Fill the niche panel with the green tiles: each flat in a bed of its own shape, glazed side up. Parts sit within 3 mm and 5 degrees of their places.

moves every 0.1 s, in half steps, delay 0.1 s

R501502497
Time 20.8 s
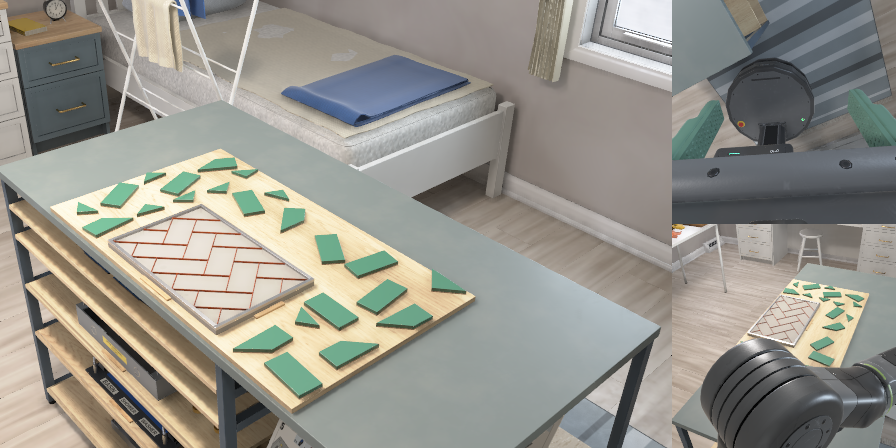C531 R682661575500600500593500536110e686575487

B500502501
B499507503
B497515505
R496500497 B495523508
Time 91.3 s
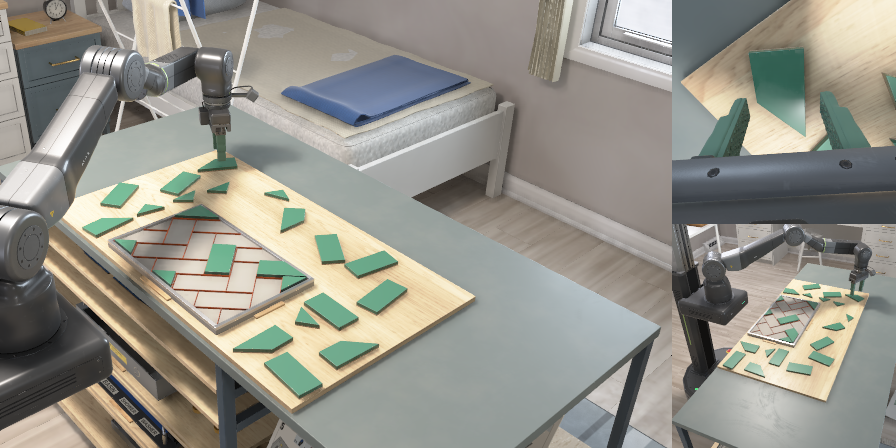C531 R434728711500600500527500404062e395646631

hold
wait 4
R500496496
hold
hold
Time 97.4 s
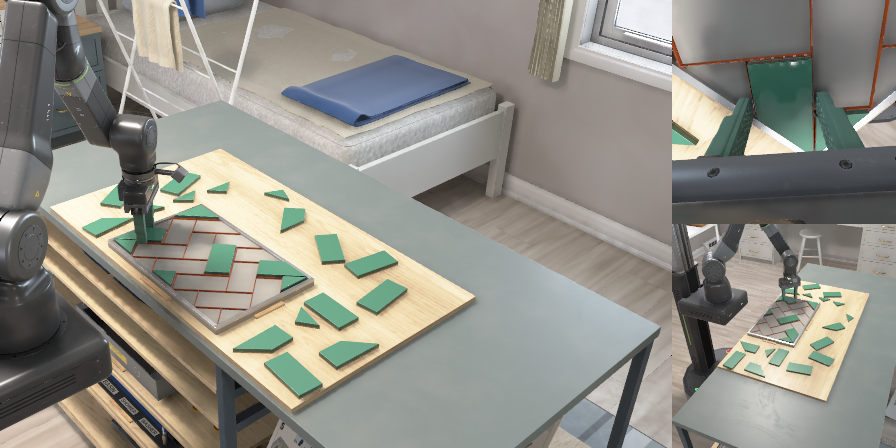C531 R405732621500600500496500400055e381590589

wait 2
R501486497
R502474499500500500490
R507466508500496500500
R513468523500490500500
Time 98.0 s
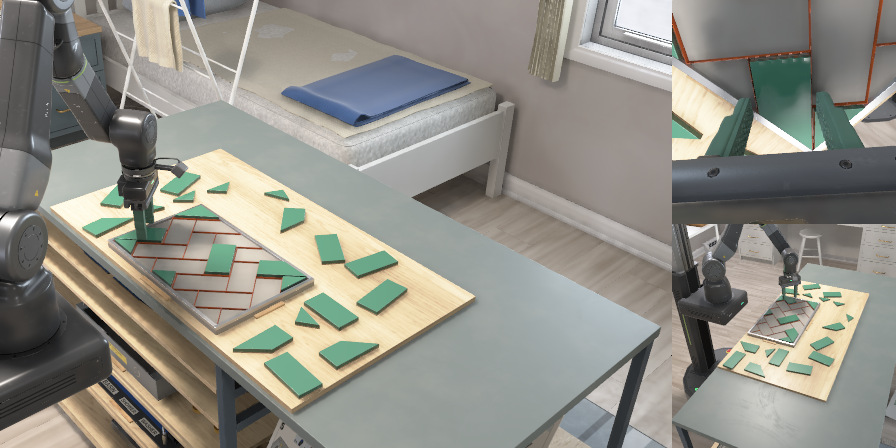C531 R406728622500600500497500400055e381587586

R525476543500482500500
R539486563500474500500
R553494587500466500500
R563496605500460500500
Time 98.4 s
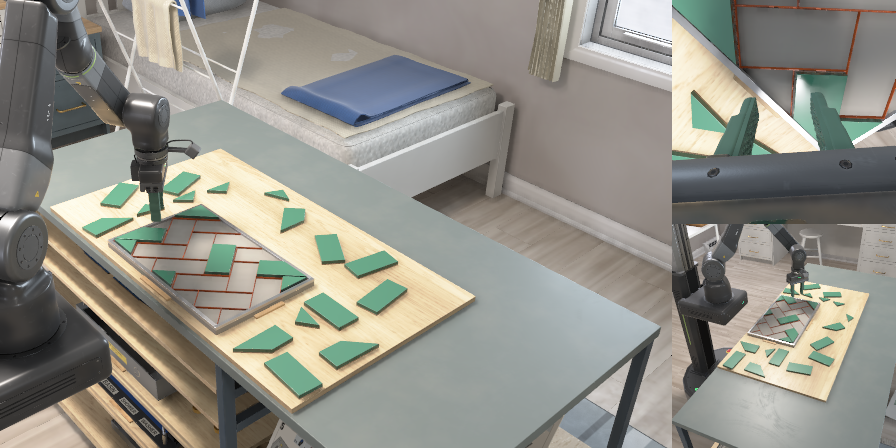C531 R414724635500600500516500401045e384590590

R568498613500456500500
R570500614502454499500
R568502613502454499500
R565504608502456499500
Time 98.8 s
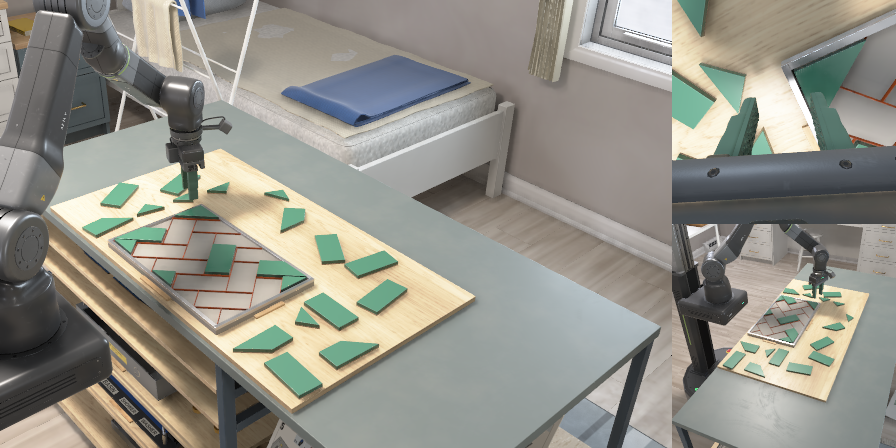C531 R428724660500600500547500412045e392602603

R556508593502462499500
R546512575502470499500
R531514549502480499500
R519512528500488500500
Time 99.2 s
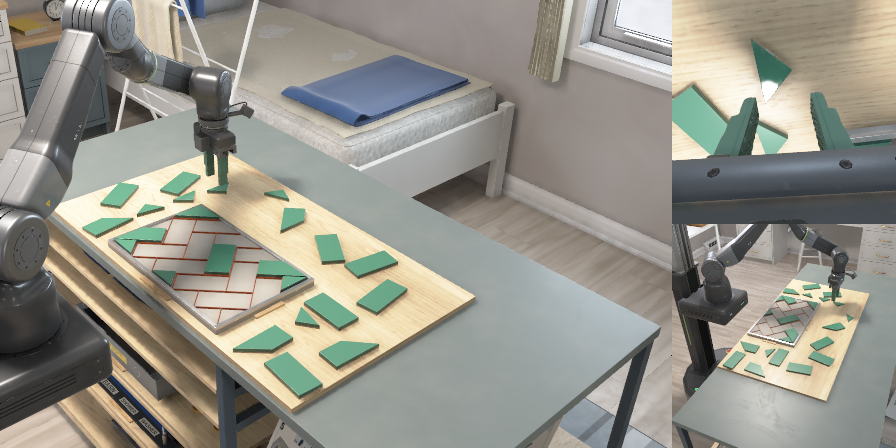C531 R438727677500600500566500425045e397615613

R509504511500494500500
R502500503
hold
hold
R501514497
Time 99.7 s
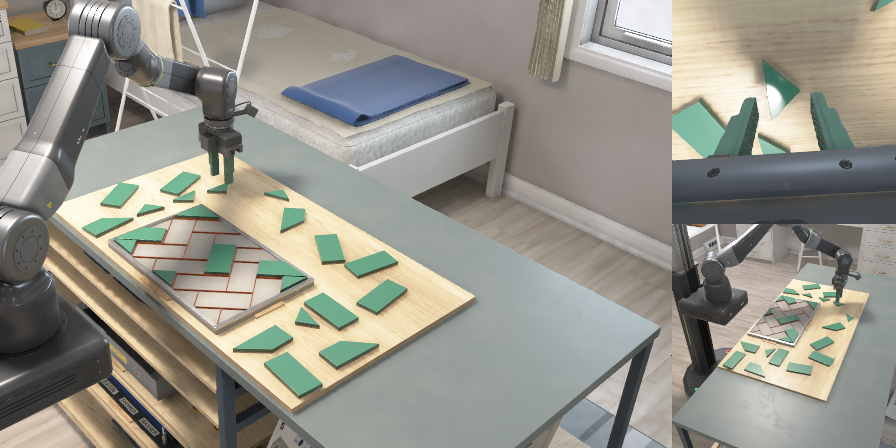C531 R439728679500600499568500427045e398617614

R501530497
R501532497
R499522498
R498512497
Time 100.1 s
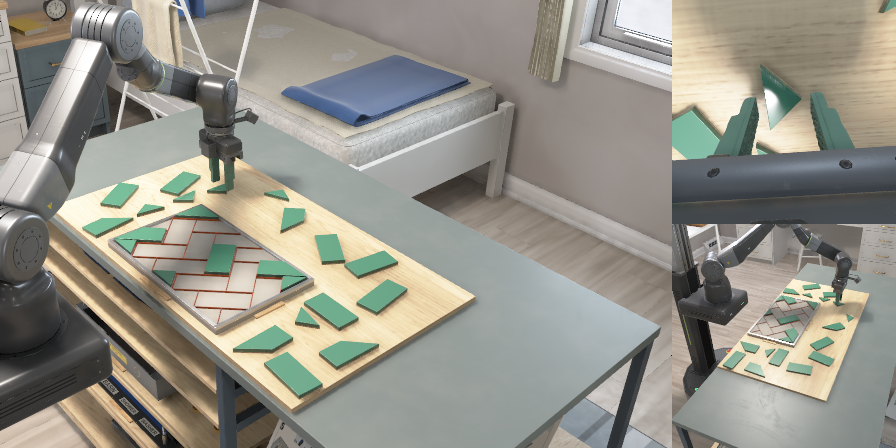C531 R439733679500600499568500427045e399620616

R498506497
hold
hold
R501498497502500499483
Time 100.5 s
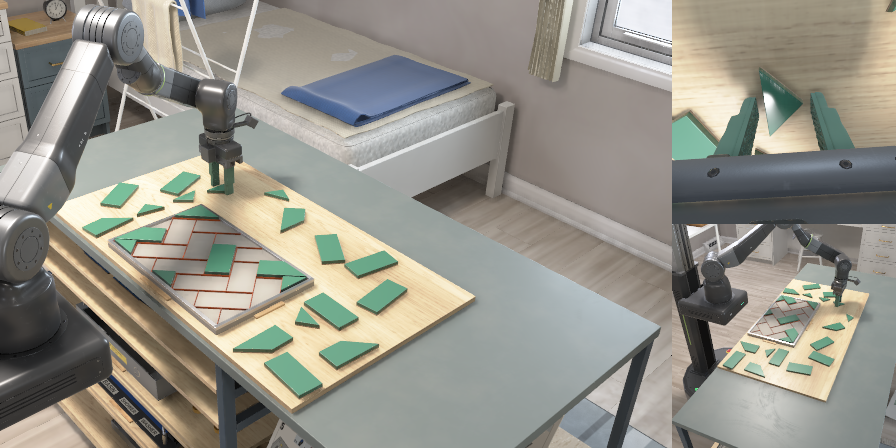C531 R439735679500600499568500427045e399621616

hold
hold
hold
hold
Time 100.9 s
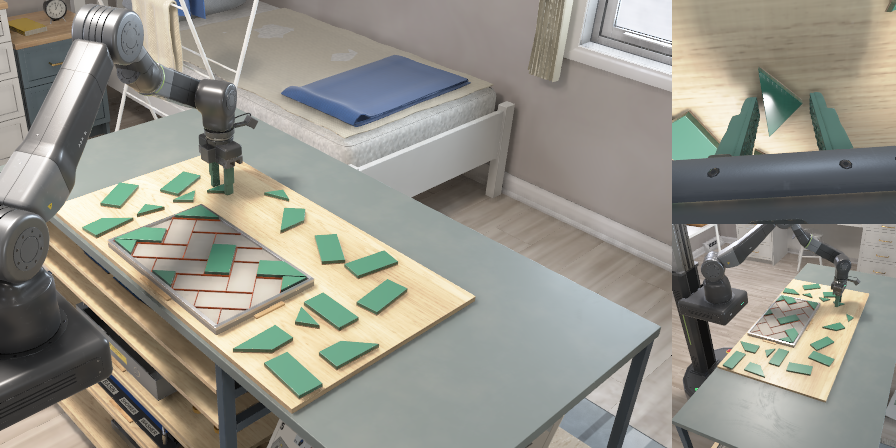C531 R439735678500600500568500427033e399620616

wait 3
R499480498
R500464496500498500500
R495456484500492500500
R491460468500484500500
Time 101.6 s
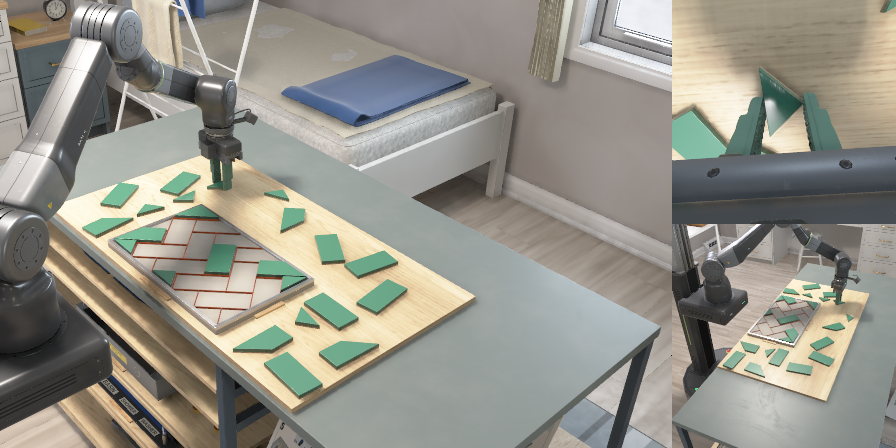C531 R439730678500600500569500427033e398617614

R480468442500470500500
R472478415498454501500
R463488392498442501500
R459496376500434500500
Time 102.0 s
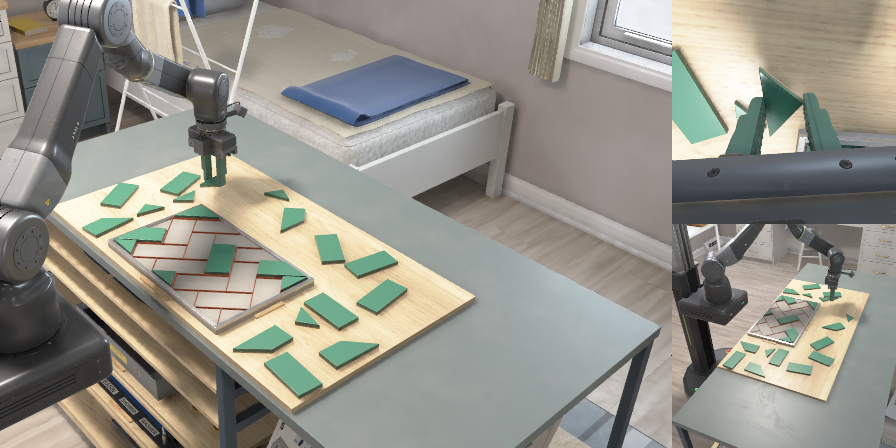C531 R434725665500600500585500448033e394604604

R455498369500430500500
R455498369498428501500
R456498371498428501500
R457500370498428501500
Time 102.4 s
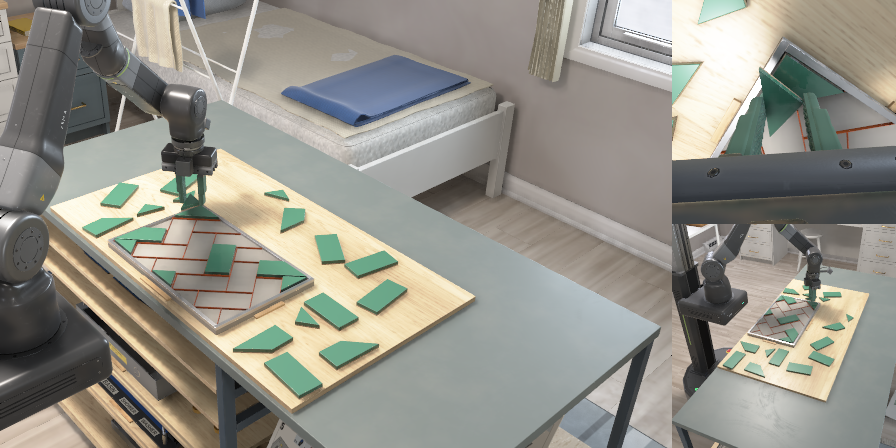C531 R425725637500600500600500497033e390592590

R455500369500428500500
R456502371500430500500
R461504384500438500500
R467508403498446501500
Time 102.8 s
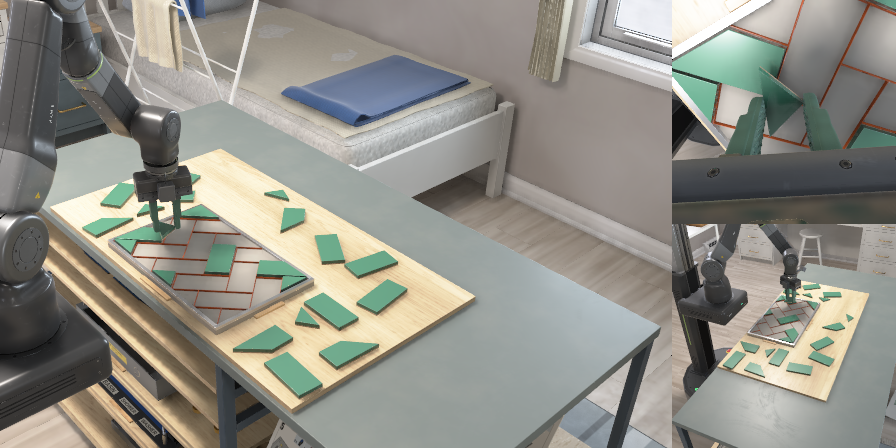C531 R416725610500600501588500547033e386584577

R477510432498462501500
R486508460500478500500
R494504482500490500500
hold
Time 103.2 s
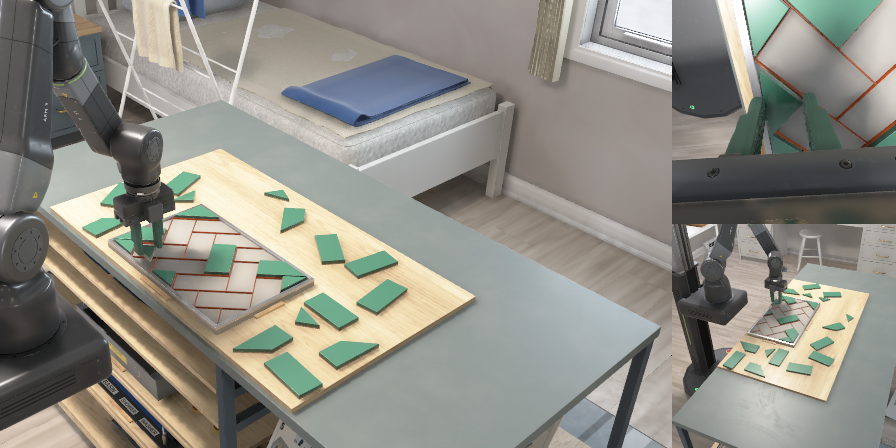C531 R411727598500600500575500567033e385583575

hold
hold
R499498498
hold
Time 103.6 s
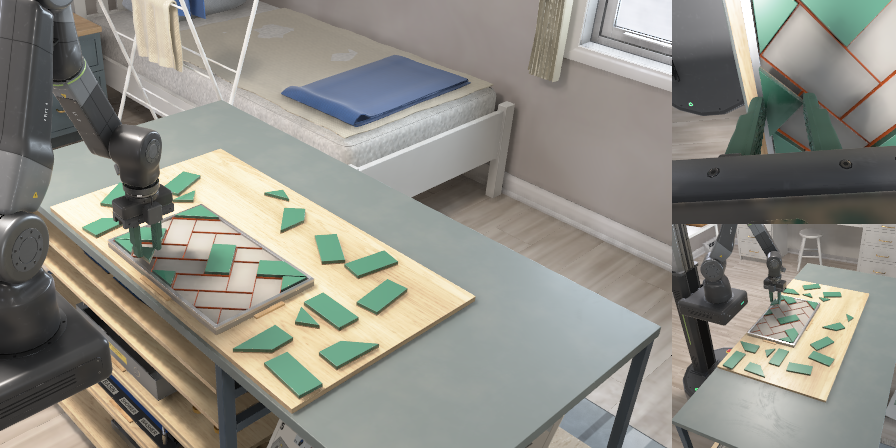C531 R411727598499600500574500568033e385583575

R499506498
R500520500
R500526500
R500520500
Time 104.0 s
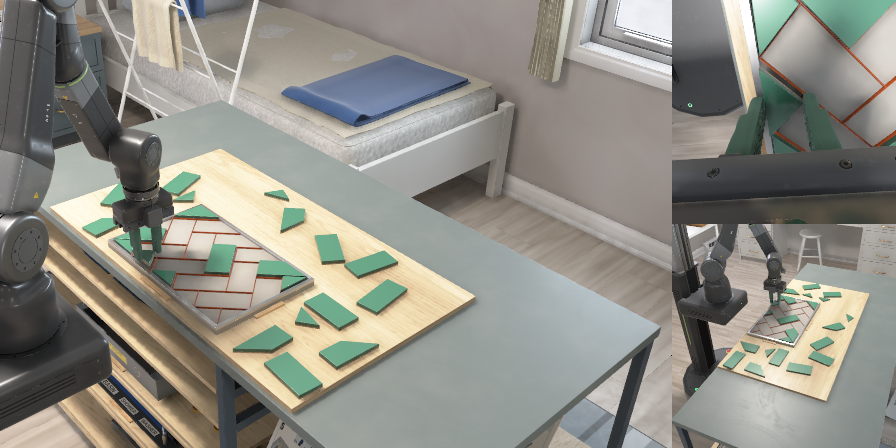C531 R411730598499600500574500568033e387585579

R499510498
hold
R499500498500500500510
R500500500500500500506
hold
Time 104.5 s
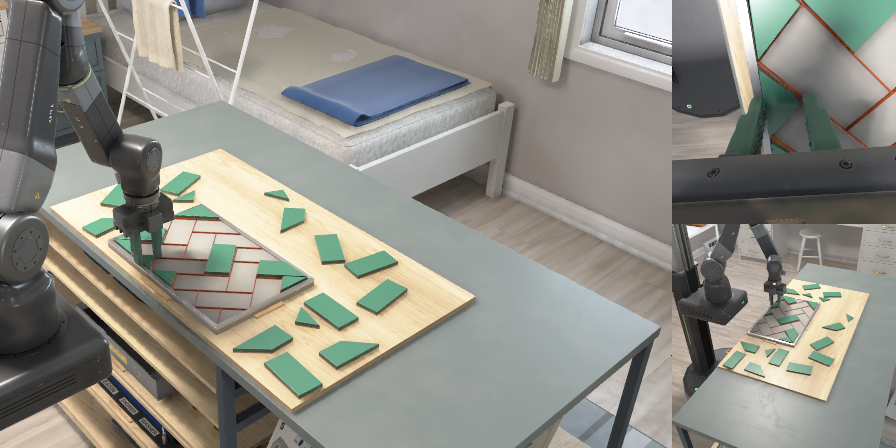C531 R411732598499600500574500568033e387586580

hold
hold
hold
R501498497
hold
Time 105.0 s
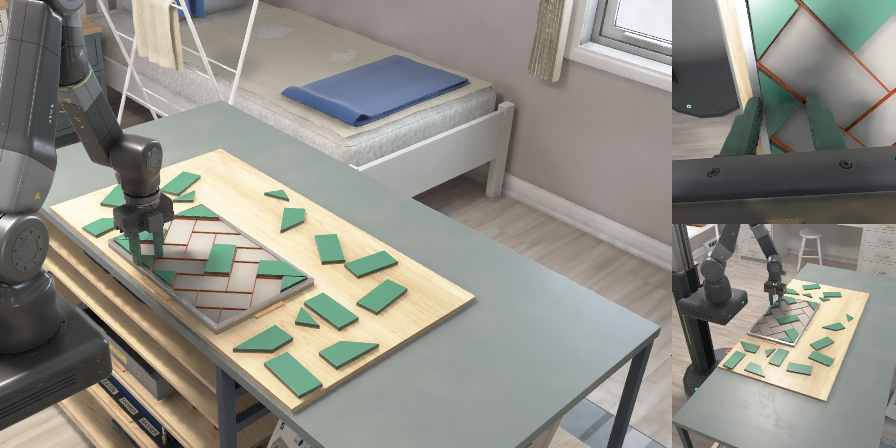C531 R411732598499600500574500568039e387586580

hold
R499500498
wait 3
R500500500
hold
hold
R499486498
R498474501502500499523
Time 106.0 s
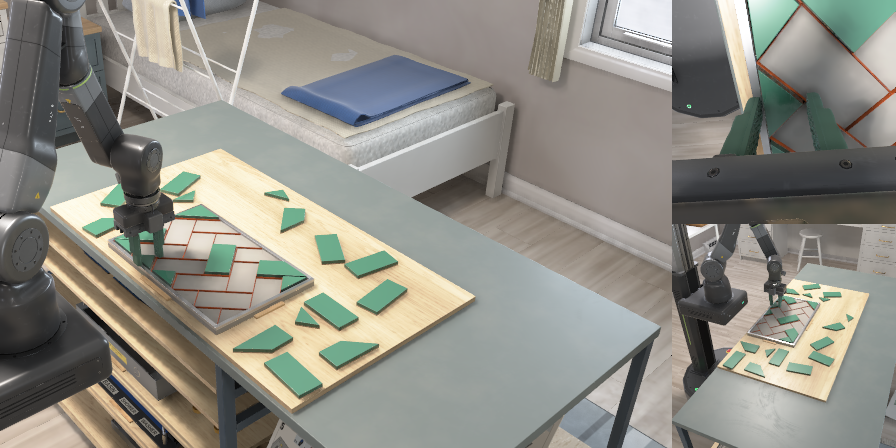C531 R411732598499600500574501568039e387585579

R493468508502504499500
R490468522500508500500
R482476545498516501500
R472484567500526500500
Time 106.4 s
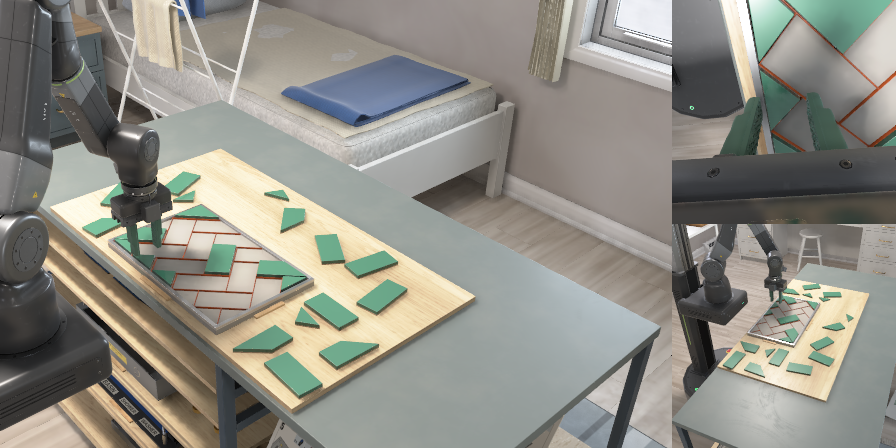C531 R410726600500600500576500566039e384582575

R461494592500536500500
R453498610500542500500
R450500621500544500500
R449498624501546502500
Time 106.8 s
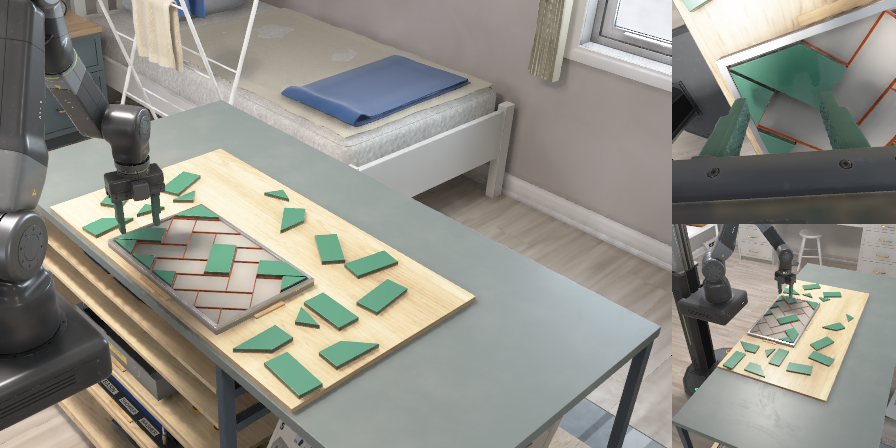C531 R402724619500600500589500545062e378585581

R450498626501548502500
R449500624501548502500
R450502621502546499500
R451504616502544499500
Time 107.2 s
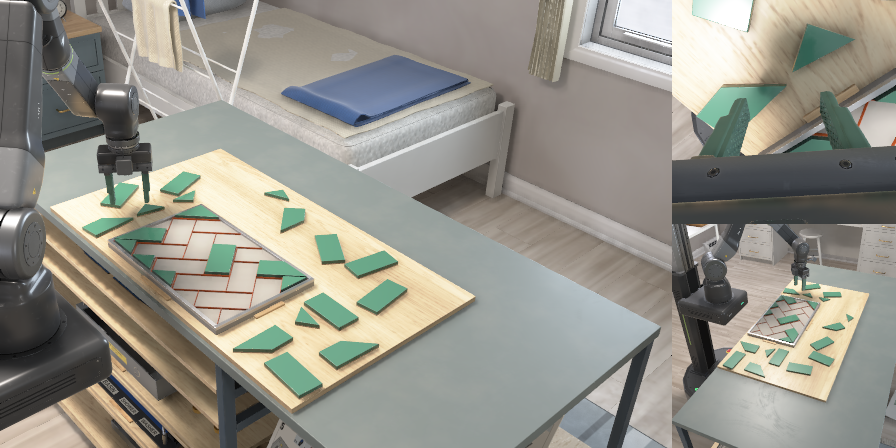C531 R390724649500600499600500508062e370594597

R458508600503538501500
R467514579501530502500
R479514551501520502500
R487510530503512501500
